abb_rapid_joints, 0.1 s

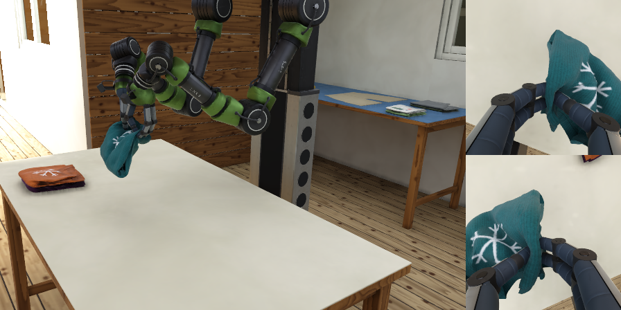R joints -8 14 118 29 -101 146, 528 -102 277, 0 -1 -100, -56 -83 1, 4, tips 0 -19 144, 12 2 146, -12 1 146. L joints -16 21 108 32 -101 139, 548 29 277, 0 0 -100, 32 -95 0, 2, tips 0 19 143, 12 0 145, -12 -1 145. Torso joints 711. Base. Camera 1197 1135 609, -65 -70 -30, -74 67 3
T_ROB_R: MoveAbsJ [-8.3,14.5,117.8,28.7,-101.2,146.0], vmax, fine, tool0;
T_ROB_R: g_MoveTo 3.5;
T_ROB_R: Set_thumb [0.0,-19.4,143.8];
T_ROB_R: Set_index [11.5,1.6,145.6];
T_ROB_R: Set_middle [-11.5,0.9,146.0];
T_ROB_L: MoveAbsJ [-16.1,21.0,107.9,32.4,-101.2,139.3], vmax, fine, tool0;
T_ROB_L: g_MoveTo 2.3;
T_ROB_L: Set_thumb [0.0,19.2,143.3];
T_ROB_L: Set_index [11.5,0.2,144.9];
T_ROB_L: Set_middle [-11.5,-0.6,145.3];
Set_torso [711.1];
Set_base [0.0,0.0,0.0];

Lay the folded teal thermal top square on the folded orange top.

T_ROB_R: MoveAbsJ [-8.5,14.6,117.8,28.6,-101.2,146.2], vmax, fine, tool0;
T_ROB_R: g_MoveTo 0.0;
T_ROB_R: Set_thumb [0.0,1.9,134.7];
T_ROB_R: Set_index [11.5,-14.1,137.2];
T_ROB_R: Set_middle [-11.5,-15.6,136.4];
T_ROB_L: MoveAbsJ [-15.9,20.9,108.0,32.5,-101.3,139.2], vmax, fine, tool0;
T_ROB_L: g_MoveTo 0.0;
T_ROB_L: Set_thumb [0.0,-1.0,134.6];
T_ROB_L: Set_index [11.5,14.5,136.4];
T_ROB_L: Set_middle [-11.5,15.2,136.3];
Set_base [-1.8,-49.4,0.1];
